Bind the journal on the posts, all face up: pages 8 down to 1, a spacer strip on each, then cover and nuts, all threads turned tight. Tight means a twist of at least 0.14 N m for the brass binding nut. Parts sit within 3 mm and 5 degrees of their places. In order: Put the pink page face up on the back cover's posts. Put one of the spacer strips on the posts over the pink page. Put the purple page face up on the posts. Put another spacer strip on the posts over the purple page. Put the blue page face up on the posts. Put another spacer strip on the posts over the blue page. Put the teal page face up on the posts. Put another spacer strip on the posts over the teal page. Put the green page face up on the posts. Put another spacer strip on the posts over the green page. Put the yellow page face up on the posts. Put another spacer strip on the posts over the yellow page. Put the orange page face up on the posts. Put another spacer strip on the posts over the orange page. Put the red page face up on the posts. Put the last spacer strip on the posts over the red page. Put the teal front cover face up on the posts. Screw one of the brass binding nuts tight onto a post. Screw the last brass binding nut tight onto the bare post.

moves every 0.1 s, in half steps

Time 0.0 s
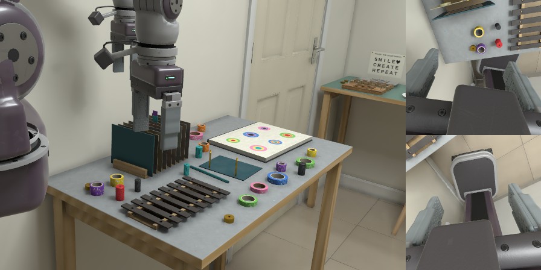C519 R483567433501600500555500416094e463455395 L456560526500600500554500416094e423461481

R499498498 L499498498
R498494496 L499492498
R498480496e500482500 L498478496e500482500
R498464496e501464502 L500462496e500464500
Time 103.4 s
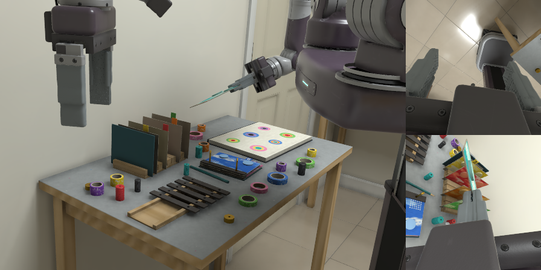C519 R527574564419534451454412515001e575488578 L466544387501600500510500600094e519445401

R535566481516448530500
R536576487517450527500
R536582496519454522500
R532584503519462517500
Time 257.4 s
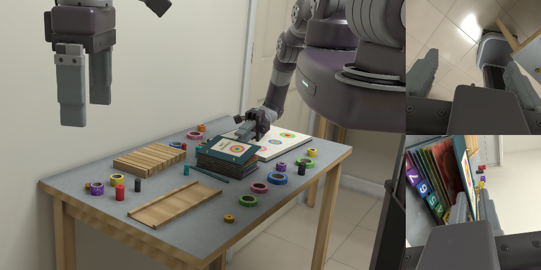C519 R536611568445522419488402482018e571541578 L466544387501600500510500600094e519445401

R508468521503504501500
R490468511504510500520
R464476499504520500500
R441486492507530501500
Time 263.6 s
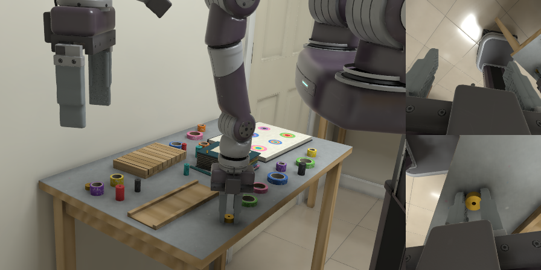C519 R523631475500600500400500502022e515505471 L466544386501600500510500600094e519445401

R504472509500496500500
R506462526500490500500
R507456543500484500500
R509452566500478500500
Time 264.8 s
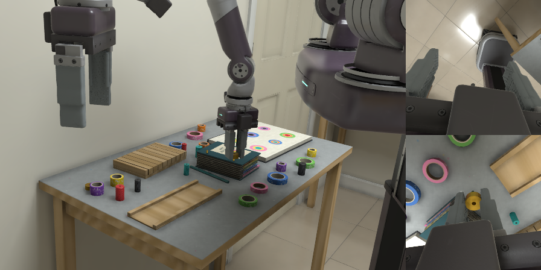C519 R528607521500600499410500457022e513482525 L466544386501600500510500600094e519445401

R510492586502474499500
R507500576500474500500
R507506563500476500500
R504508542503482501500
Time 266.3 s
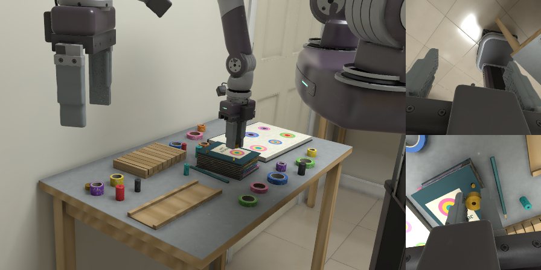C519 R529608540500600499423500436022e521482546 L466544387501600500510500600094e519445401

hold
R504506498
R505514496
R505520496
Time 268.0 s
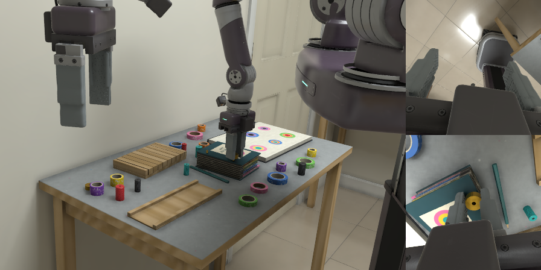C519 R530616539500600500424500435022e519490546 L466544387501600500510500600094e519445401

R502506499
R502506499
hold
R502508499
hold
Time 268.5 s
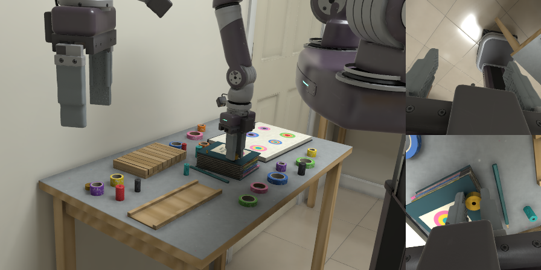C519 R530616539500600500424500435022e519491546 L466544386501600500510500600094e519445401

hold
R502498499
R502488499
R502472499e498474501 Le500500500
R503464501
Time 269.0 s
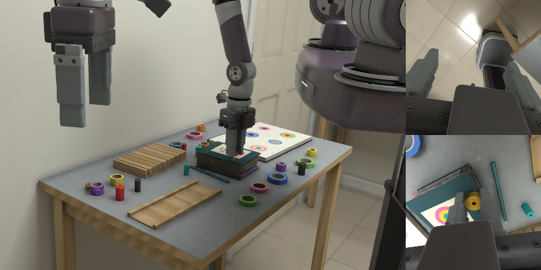C519 R530613539500600500424500435022e519488546 L465544387501600500510500600094e519445401

R502468499
R502474499
hold
hold
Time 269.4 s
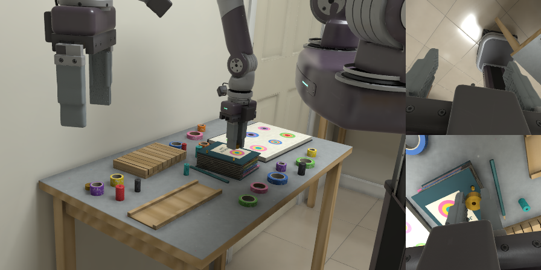C519 R530608539500600500424500435022e520483546 L466544386501600500510500600094e519445401

hold
R502498499
R502498499
R503506501
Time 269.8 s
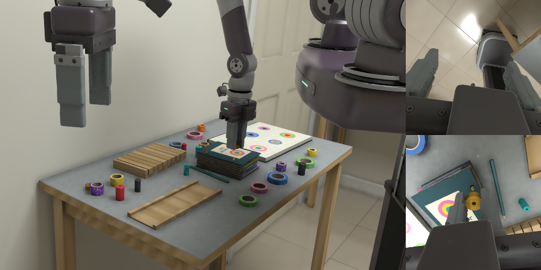C519 R530609539500600500424500435022e520483546 L466544387501600500510500600094e519445401

R502514504
R502520504503502501500
R501522502
R503518501
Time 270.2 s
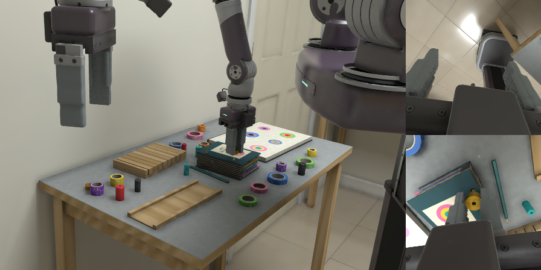C519 R529613540500600501423500436022e519487546 L466544387501600500510500600094e519445401

R502514499
hold
hold
hold
R503502501
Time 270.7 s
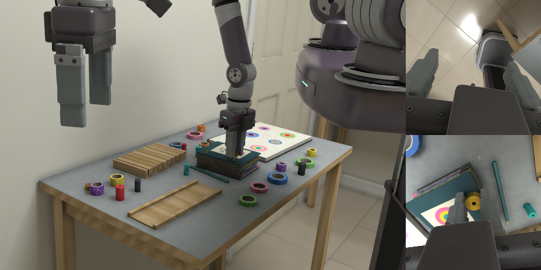C519 R529615540500600501423500436022e519489546 L466544387501600500510500600094e519445401

R503504501498500501500
R504506498
R502506499
R502506499
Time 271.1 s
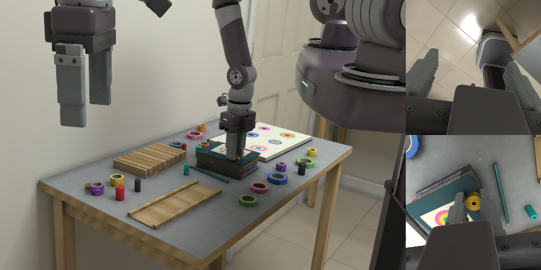C519 R530616540499600500423499436022e519491547 L466544387501600500510500600094e519445401

R502506499
R503506501
R503504501
hold
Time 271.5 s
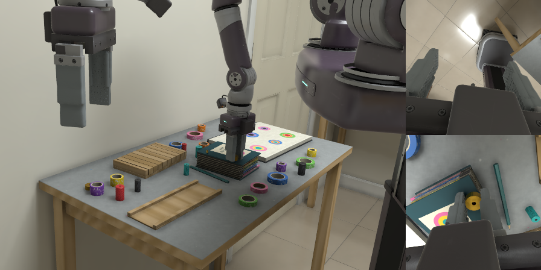C519 R530618540499600500423500436022e518492547 L466544386501600500510500600094e519445401

hold
R502502499500548500500
R502502499500598500500
R502504499500616500500
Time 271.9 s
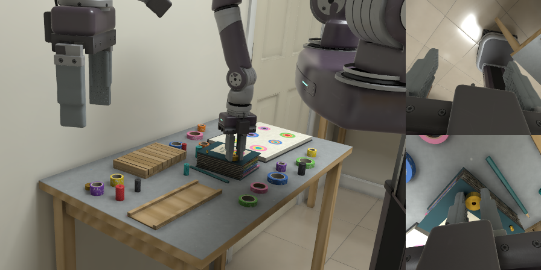C519 R530618540499600500403499477022e518492547 L466544386501600500510500600094e519445401

R502504499500616500500
R502504499500616500500
R503504501498616501500
R503504501498616501500
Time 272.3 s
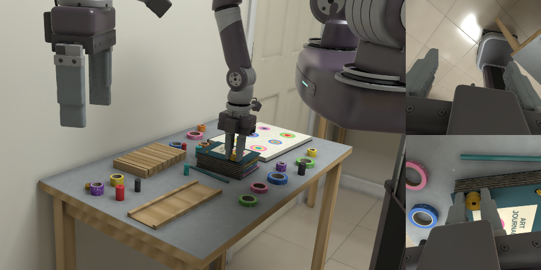C519 R529618540499600500419499559022e519492547 L466544386501600500510500600094e519445401

R504504500500616500500
R504504500499616498500
R504504498499616498500
R504504498499616498500
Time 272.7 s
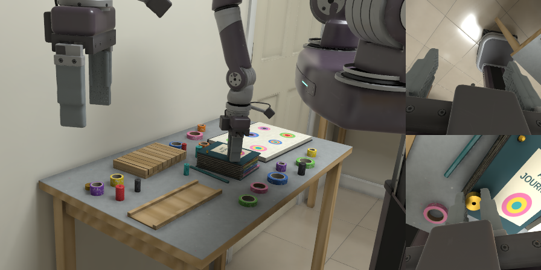C519 R529618540499600500494500600022e519492547 L466544387501600500510500600094e519445401

R504504498499618498500
R505504497500616500500
R505504497498616501500
R505504497497616499500
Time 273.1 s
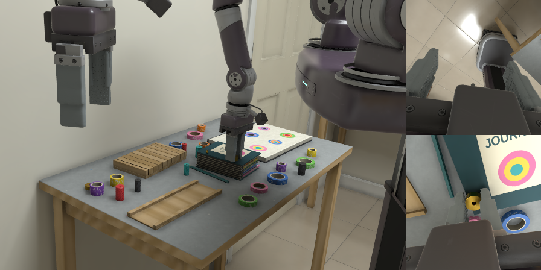C519 R529618540499600500572500569022e519492547 L466544387501600500510500600094e519445401

R504504498499616498500e493508503 Le500500500
R503504496500616500500
R503504496498616501500
R503504496498616501500
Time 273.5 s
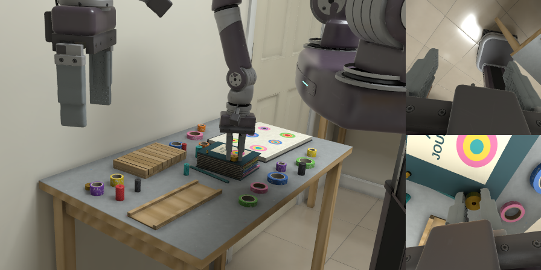C519 R529618540499600501600501500022e518492547 L466544387501600500510500600094e519445401

R504504498500614500500
R504504498498616501500
R502504499498616501500
R502504499500616500500
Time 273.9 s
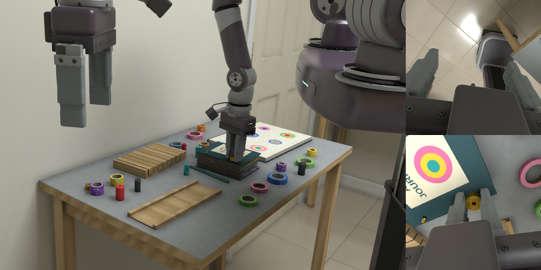C519 R530618540499600500556501417022e518492547 L466544386501600500510500600094e519445401

R502504499500616500500
R502504499500616500500
R500504500500608500500
R500504500500568500500
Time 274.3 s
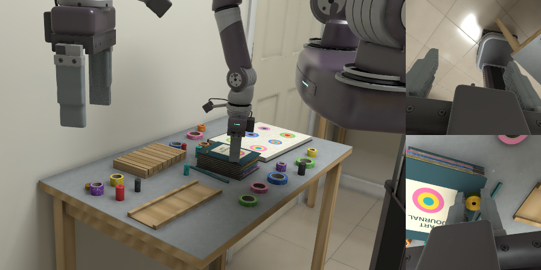C519 R530618540499600500480500402022e518492547 L466544386501600500510500600094e519445401

hold
hold
hold
R501498502
hold
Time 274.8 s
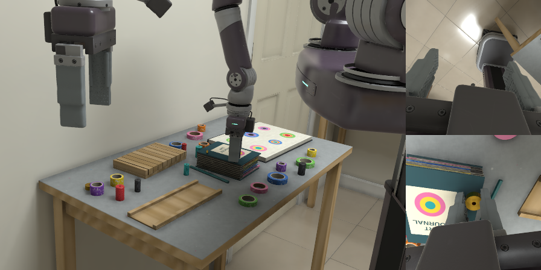C519 R530618540499600500476500403022e519492547 L466544386501600500510500600094e519445401

hold
R502500499
R502500499500500500512
hold
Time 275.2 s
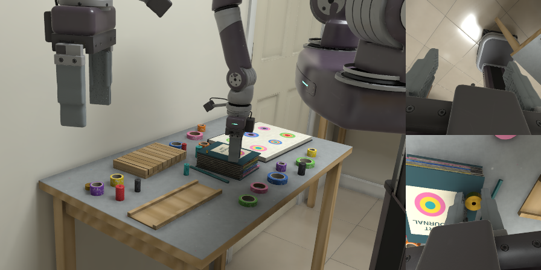C519 R530618540500600500476500403033e518492547 L466544387501600500510500600094e519445401

hold
hold
R502498499500498500500
R502498499500466500500
R503498501500422500500
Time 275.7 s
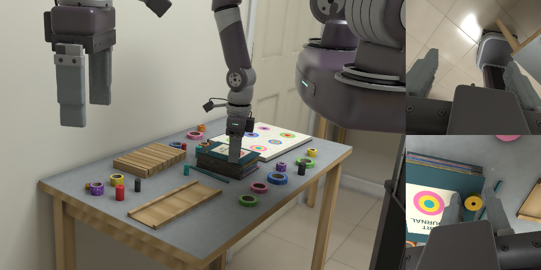C519 R530618540500600500486500401034e518492547 L466544387501600500510500600094e519445401

R501498502498396501500
R500496500498390501500
R502496499500388500500
R502496499500388500500
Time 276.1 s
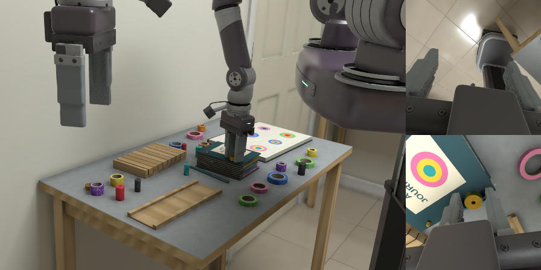C519 R530617540500600500563500422034e519492547 L466544387501600500510500600094e519445401

R503498501500388500500
R503500501500386500500
R502500499498388501500
R502498499498390501500
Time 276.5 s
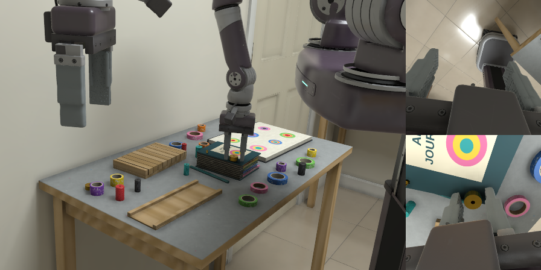C519 R530617540500600500600500496034e519492547 L466544387501600500510500600094e519445401

R500498500501388502500
R500498500501386502500
R502498499500386500500
R502498499500388500500
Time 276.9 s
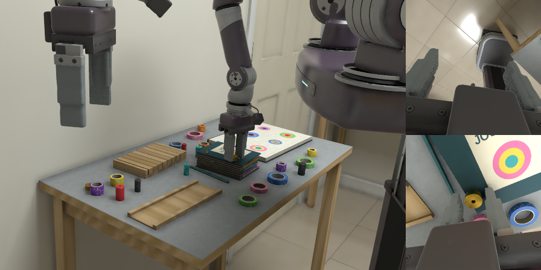C519 R530617540499600500569501573034e519492547 L466544387501600500510500600094e519445401

R502500499500390500500
R502500499500390500500
R502498499500388500500
R502498499500386500500
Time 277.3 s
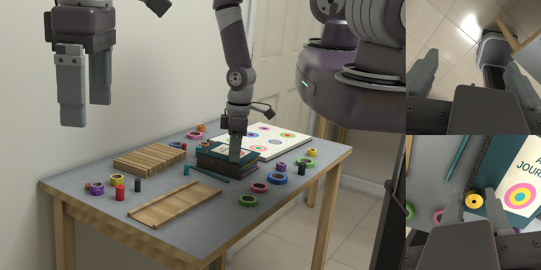C519 R529617540499600500491500600034e519492547 L466544387501600500510500600094e519445401

R503500501500388500500
R503500501500388500500
R502498499500388500500
R502498499501388502500
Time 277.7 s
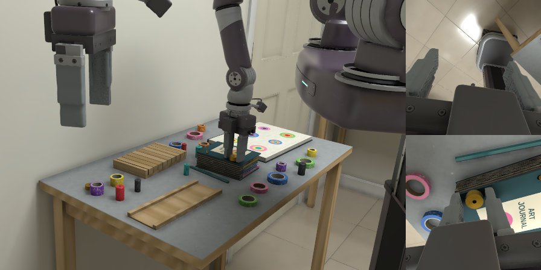C519 R530617540500600500419500559034e520492546 L466544387501600500510500600094e519445401

R502498499501388502500
R503498501500388500500
R503498501500386500500
R502500499500388500500
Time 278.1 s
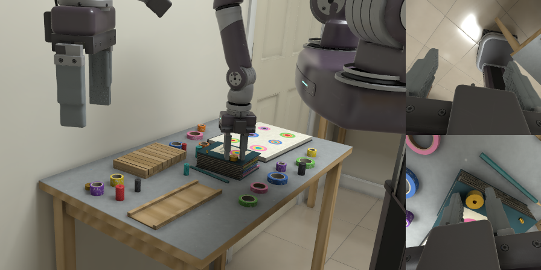C519 R530617540500600500402500478034e520491546 L466544387501600500510500600094e519445401

R502500499500422500500
R502498499500468500479
hold
hold
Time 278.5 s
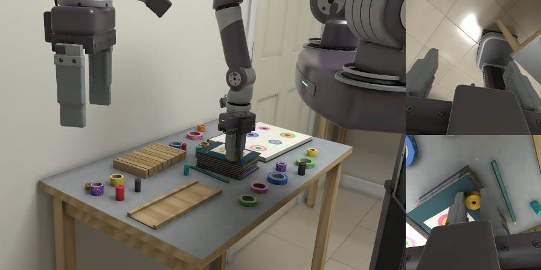C519 R530617540500600500416500445022e520491546 L466544387501600500510500600094e519445401

hold
R503498501498502501500
R502500499500534500500
R502500499500580500500e493504503 Le497502499
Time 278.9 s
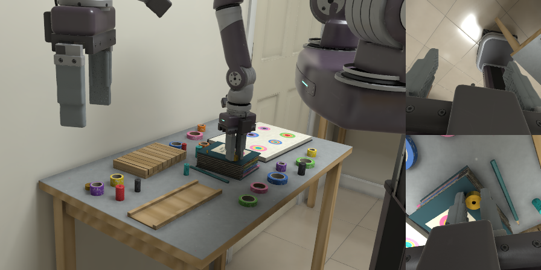C519 R530617540500600500411500454022e520491546 L466544387501600500510500600094e519445401

R502500499500606500500
R503502501500612500500
R502502499500612500500
R503502501500612500500
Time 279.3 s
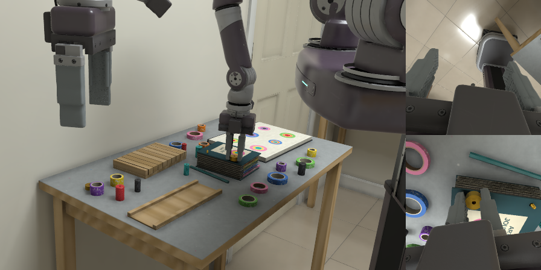C519 R530617540499600500406500535022e519492547 L466544386501600500510500600094e519445401

R503502501500610500500
R502502499501612497500
R502502499499614498500
R502502499500612500500
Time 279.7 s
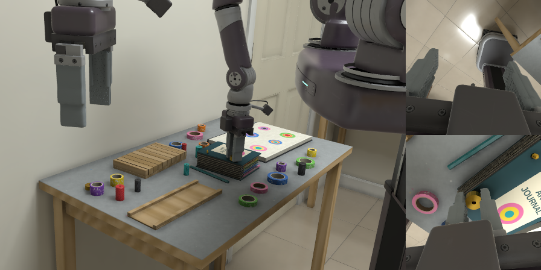C519 R529617540499600500464500593022e519492547 L466544387501600500510500600094e519445401

R504502498500612500500
R504502498500614500500
R504502498500614500500
R504502498500612500500
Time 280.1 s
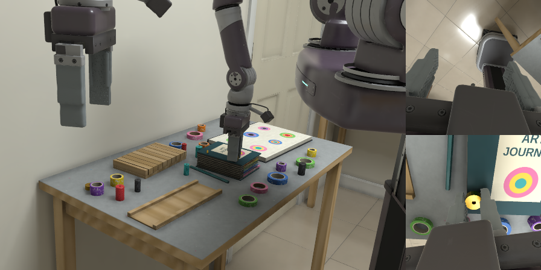C519 R529617540499600500546500589022e519492547 L466544387501600500510500600094e519445401

R504502498499612498500
R504502498500614500500
R502502499500614500500
R502502499500612500500
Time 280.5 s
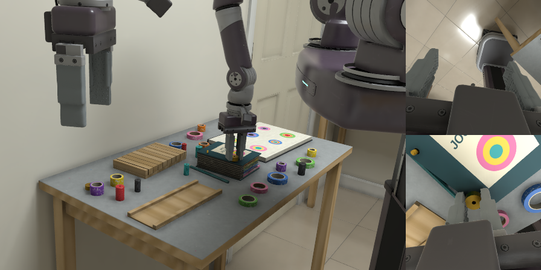C519 R530617540499600500597501524022e519492547 L466544387501600500510500600094e519445401

R502502499500612500500
R502502499500614500500e494506505 Le501500502
R502502499500612500500
R502502499500614500500
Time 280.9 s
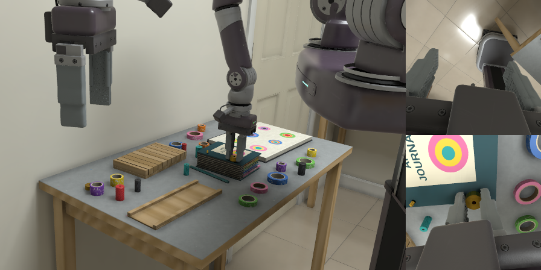C519 R530617540499600500582501443022e519492547 L466544387501600500510500600094e519445401

R502502499500614500500
R500502500500612500500
R500502500500612500500
R500502500500610500500
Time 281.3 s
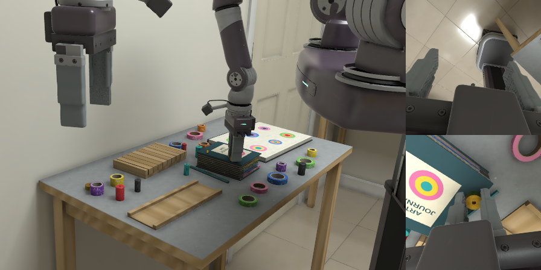C519 R530617540499600500511500401022e519492547 L466544386501600500510500600094e519445401

R500502500500580500500
R501502502500532500500
hold
hold
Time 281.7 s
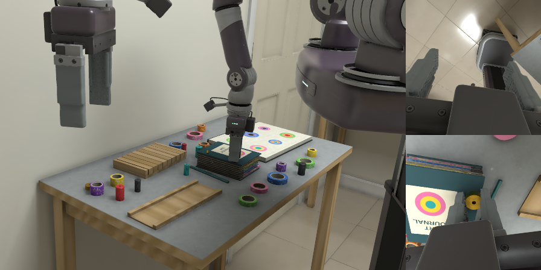C519 R530617540500600500476500403022e519492547 L466544386501600500510500600094e519445401

R503500501500500500500
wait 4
R503498501
hold
hold
hold
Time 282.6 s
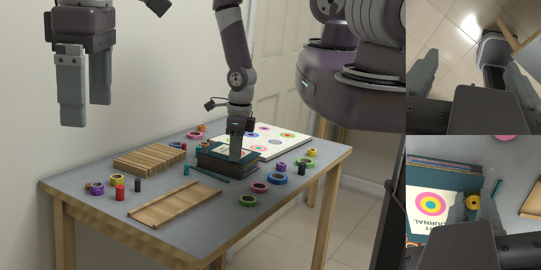C519 R530617540500600500476500403022e519492547 L466544387501600500510500600094e519445401

R502498499500500500511
hold
hold
hold
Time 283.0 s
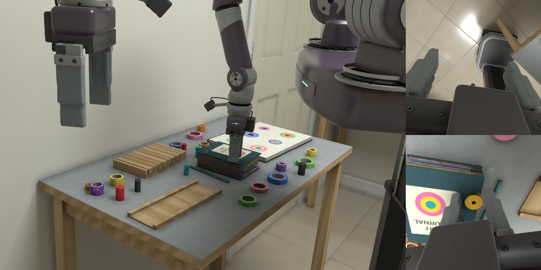C519 R530617540500600500475500403033e519492547 L466544387501600500510500600094e519445401

R500500500500482500500
R500502500500440500500
R500500500500404500500
R501498502498390501500
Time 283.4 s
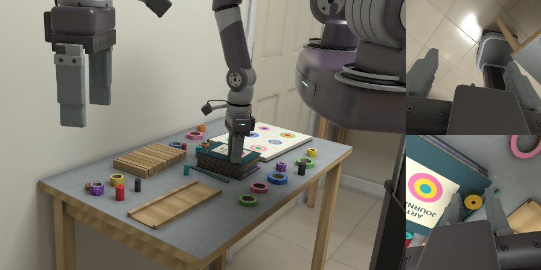C519 R530618540500600500527500404033e519492547 L466544387501600500510500600094e519445401

R501498502498390501500
R502498499500390500500
R502498499500388500500
R500498500500390500500
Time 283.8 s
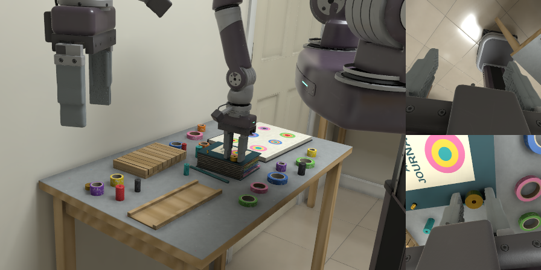C519 R530617540500600500590500455033e519492547 L466544387501600500510500600094e519445401

R502500499501390502500
R502500499498390501500
R503498501500392500500
R503498501500390500500
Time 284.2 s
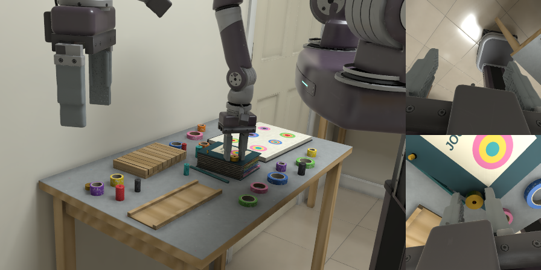C519 R530617540499600500593501536033e519492547 L466544387501600500510500600094e519445401

R502498499500388500500
R502500499500388500500
R502500499500390500500
R502498499500390500500
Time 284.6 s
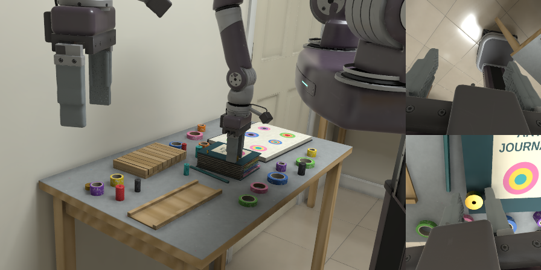C519 R530618540499600500535500594033e520492547 L466544387501600500510500600094e519445401

R502498499500390500500
R502498499500388500500
R502498499500388500500
R502498499500388500500
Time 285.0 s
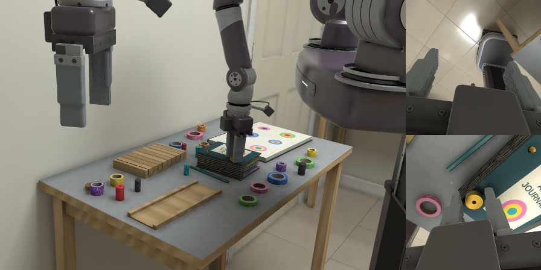C519 R530617540500600500454500589033e520492546 L466544387501600500510500600094e519445401

R502500499500390500500
R503500501500390500500
R503498501498388501500
R502498499498388501500
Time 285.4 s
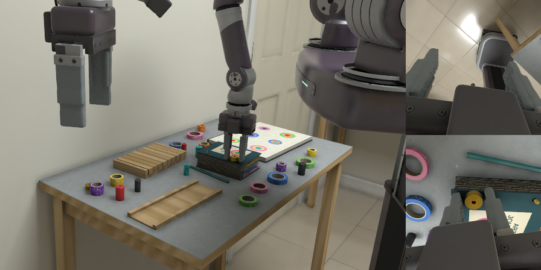C519 R530618540500600499403500524033e520492547 L466544387501600500510500600094e519445401

R502498499501390502500
R502498499501390502500
R502498499500406500500
R503500501500450500500
